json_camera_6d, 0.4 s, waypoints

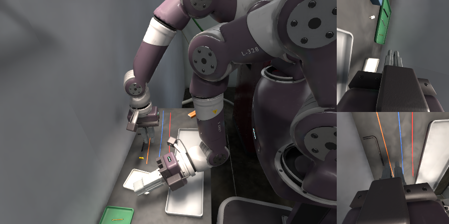R -68 94 698, 13 79 60, 99 -9 -10, 13. L -78 203 521, -90 44 -3, -34 -74 -58, 5. Base. Camera 534, -11 -80 -59
{"right": {"position": [-0.068, 0.094, 0.698], "rotation": [0.028, -0.604, 0.796, 0.991, -0.085, -0.099], "gripper": 0.013}, "left": {"position": [-0.078, 0.203, 0.521], "rotation": [0.277, 0.514, -0.812, -0.341, -0.737, -0.583], "gripper": 0.005}, "base": [0.000, 0.000, 0.000]}

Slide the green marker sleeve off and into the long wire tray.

{"right": {"position": [-0.078, 0.123, 0.698], "rotation": [0.015, -0.605, 0.796, 0.993, -0.085, -0.084], "gripper": 0.013}, "left": {"position": [-0.077, 0.203, 0.522], "rotation": [0.299, 0.485, -0.822, -0.325, -0.758, -0.565], "gripper": 0.005}, "base": [0.001, 0.000, -0.001]}
